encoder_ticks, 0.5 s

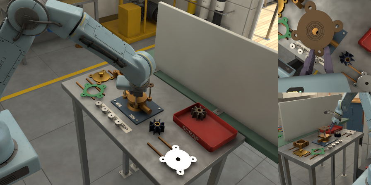R joints 31 28 -2 100 24 62 60, 555 -205 114, 36 36 -86, 71 -70 0, 24. Torso joints 478. Base. Camera 31 -811 717, 52 61 -60, 78 -63 4
2401,2371,2021,3180,2317,2750,2728,24,478,0,0,2048

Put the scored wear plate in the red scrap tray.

2341,2368,1932,3147,2383,2627,3035,12,479,0,0,2048
